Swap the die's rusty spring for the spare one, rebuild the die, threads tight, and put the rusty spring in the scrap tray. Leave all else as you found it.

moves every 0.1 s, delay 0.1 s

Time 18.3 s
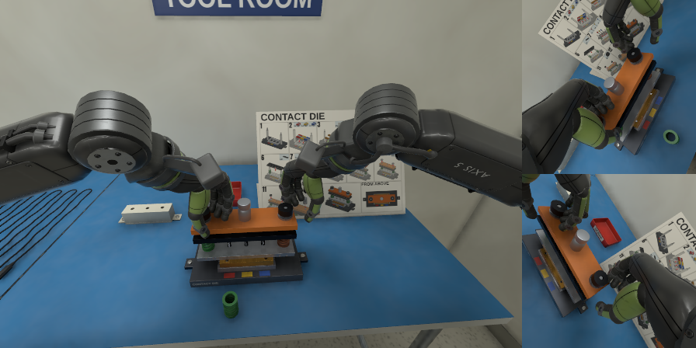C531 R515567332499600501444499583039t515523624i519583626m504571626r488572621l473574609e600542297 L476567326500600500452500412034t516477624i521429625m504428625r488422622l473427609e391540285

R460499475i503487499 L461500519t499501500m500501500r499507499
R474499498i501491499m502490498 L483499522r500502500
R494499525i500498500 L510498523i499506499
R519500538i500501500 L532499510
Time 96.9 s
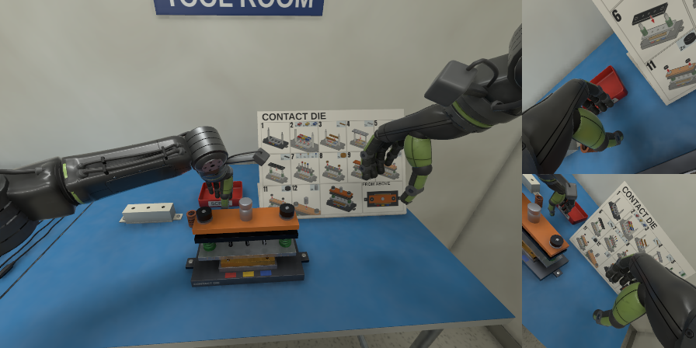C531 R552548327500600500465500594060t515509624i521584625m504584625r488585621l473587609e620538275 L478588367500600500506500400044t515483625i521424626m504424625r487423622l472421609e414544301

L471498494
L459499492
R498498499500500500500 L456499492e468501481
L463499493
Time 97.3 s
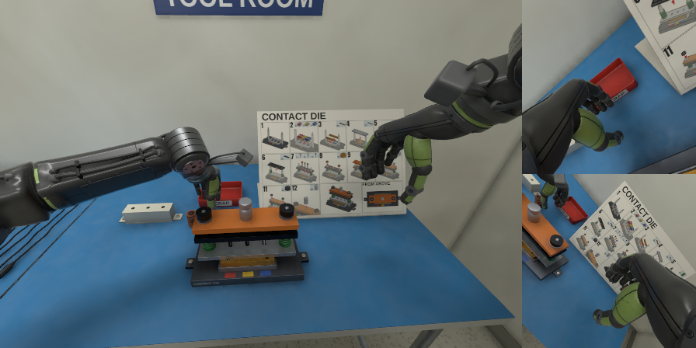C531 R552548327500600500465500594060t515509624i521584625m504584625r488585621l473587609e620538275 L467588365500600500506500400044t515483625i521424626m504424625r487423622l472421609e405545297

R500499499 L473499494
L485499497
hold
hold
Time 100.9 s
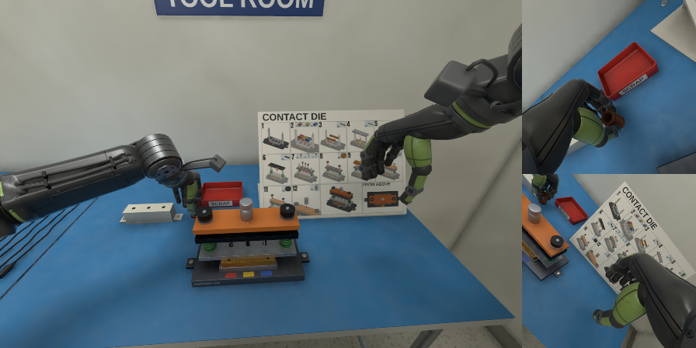C531 R552548327500600500465500594060t515509624i521584625m504584625r488585621l473587609e620538275 L457590368500600500506500400019t515471624i521437626m504439625r487444622l472442610e398548293

L526488545t502482495i499512496
L525489545t502480494i499513495m500505498
L521491538
L516493528
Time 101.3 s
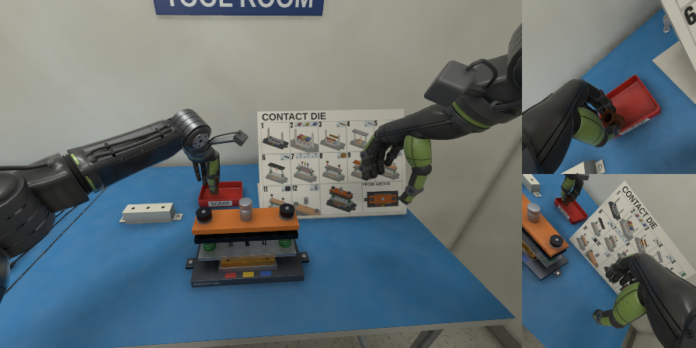C531 R552548327500600500465500594060t515509624i521584625m504584625r488585621l473587609e620538275 L469585388500600499506499400018t514471624i521437626m504439625r487444622l472442610e422545304

L508495515i499514496
hold
hold
hold
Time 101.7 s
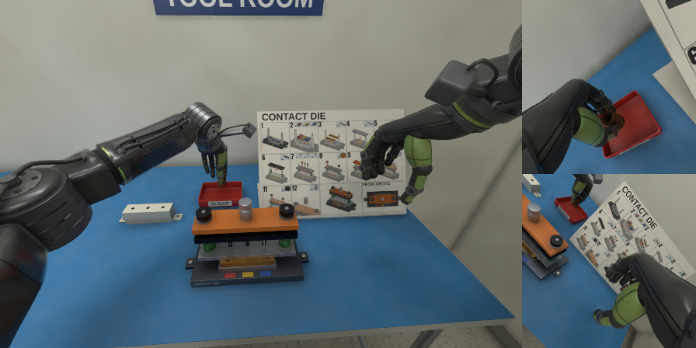C531 R552548327500600500465500594060t515509624i521584625m504584625r488585621l473587609e620538275 L471584392500600499506499400018t514471624i521437626m503439625r487444622l472442610e428545306

L499512499
L498524499
L497528499e495510500
L497523499t502485496i500511497m501504499e496510500
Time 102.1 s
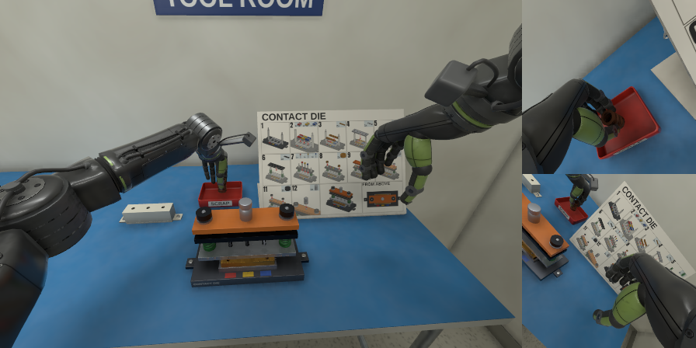C531 R552548327500600500465500594060t515509624i521584625m504584625r488585621l473587609e620538275 L471591392500600499506499400018t514471624i521437626m503439625r487444622l472442610e427548306

L498513498t501495499i500504499m500501500e497508500
Lt500501500i500499500m500499500r500499500l500499500e499503500
Lt500503500i499497500m500497500r500496500l500496500
Lt500505500i499495500m500495500r500494500l500494500
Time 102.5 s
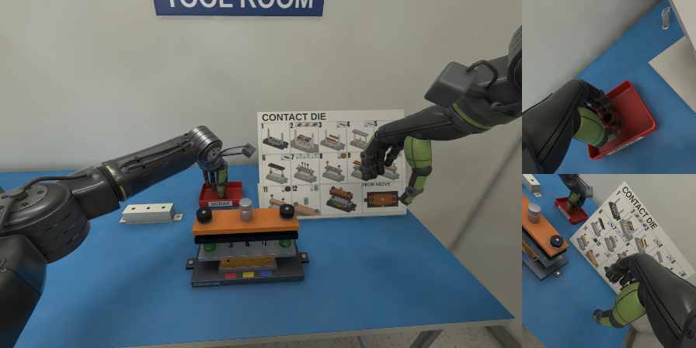C531 R552548327500600500465500594060t515509624i521584625m504584625r488585621l473587609e620538275 L471596392500600500506500400022t514473624i521435626m504437625r487443622l472441610e425551306

Lt500509500i500489499m500490500r500487500l500487500
Lt501506500i500493499
Lt501502500r500490500l500490500
hold
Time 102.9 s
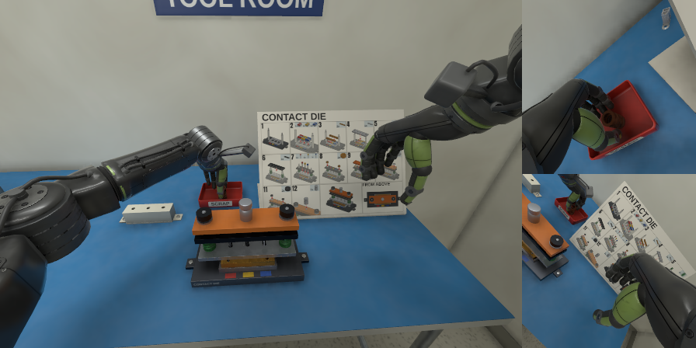C531 R552548327500600500465500594060t515509624i521584625m504584625r488585621l473587609e620538275 L471596392500600500506500400038t515480624i521427625m504428626r487431622l472429610e425551306

Lt500499500i500501500r500497500
hold
hold
L499482499
L499464498
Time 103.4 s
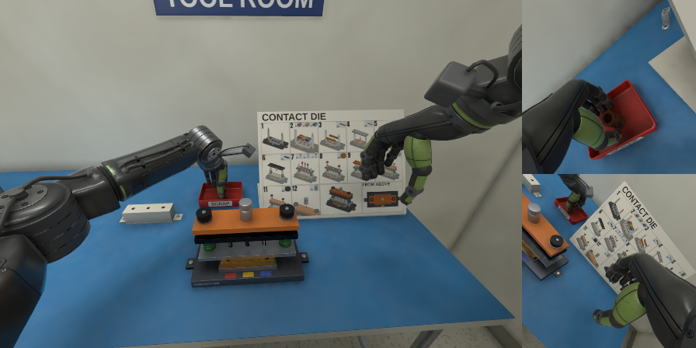C531 R552548327500600500465500594060t515509624i521584625m504584625r488585621l473587609e620538275 L471596392500600500506500400037t515479624i521428625m504427626r487427622l472425610e425551306

L500452493
L500449487t500505500i500494500m500495500r500494500l500494500e498473494
L500448481t500512500i500488500m500488500r500488500l501490500
L500449476t500511500
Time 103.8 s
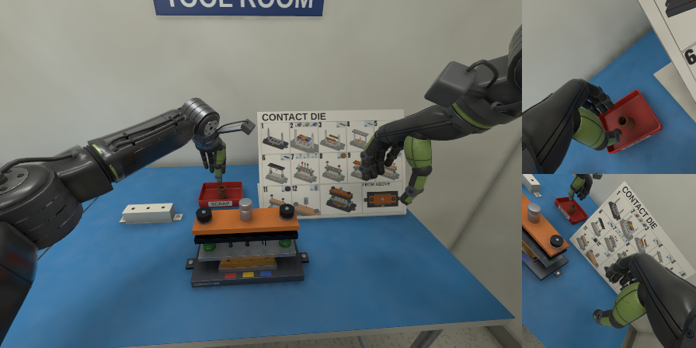C531 R552548327500600500465500594060t515509624i521584625m504584625r488585621l473587609e620538275 L471575388500600500506500400042t515481624i521425625m504425626r487424622l472422610e425539303

L501450474l501494499
L501452475l500497499
L501459479
L500469483e499482492
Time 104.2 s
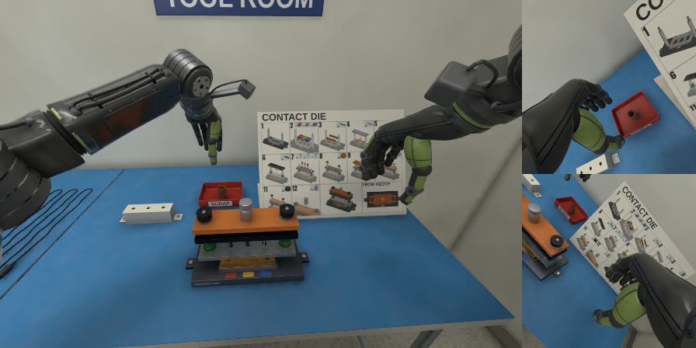C531 R552548327500600500465500594060t515509624i521584625m504584625r488585621l473587609e620538275 L471554378500600500506500400060t515490624i521416625m503415626r487416622l473414609e423529300

R499499499 L499483490
hold
L499499499
hold
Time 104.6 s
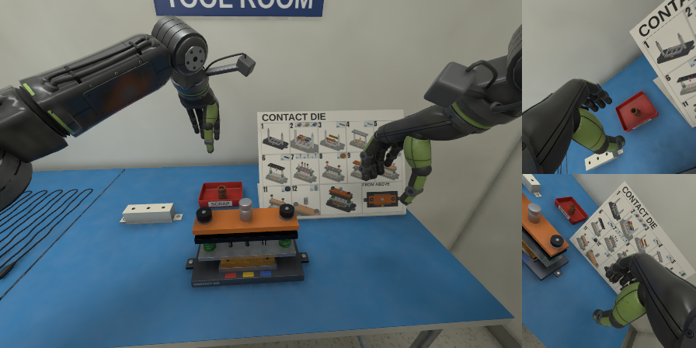C531 R552548327500600500465500594060t515509624i521584625m504584625r488585621l473587609e620538275 L471548375500600500506500400060t515491624i521416625m504415626r487415622l473413609e422526299

hold
L499499499
hold
hold
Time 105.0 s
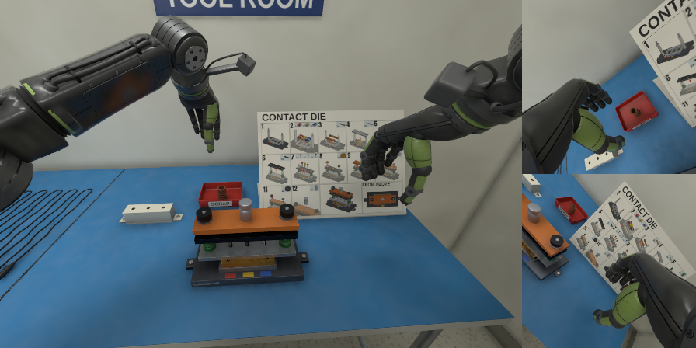C531 R552548327500600500465500594060t515509624i521584625m504584625r488585621l473587609e620538275 L472548375500600500506500400060t515491624i521416625m504415626r487415622l473413609e422526299

hold
hold
hold
hold
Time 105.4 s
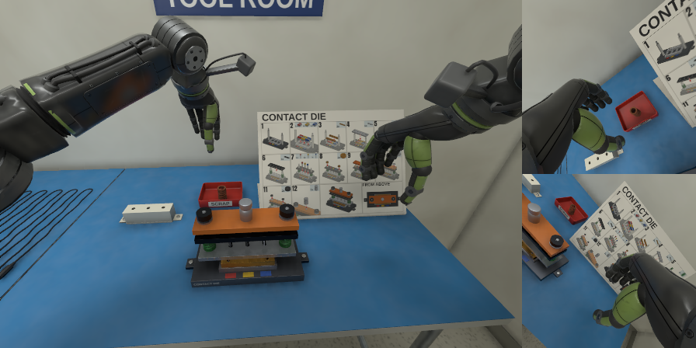C531 R552548327500600500465500594060t515509624i521584625m504584625r488585621l473587609e620538275 L472548375500600500506500400060t515491624i521416625m504415626r487415622l473413609e422527299

done
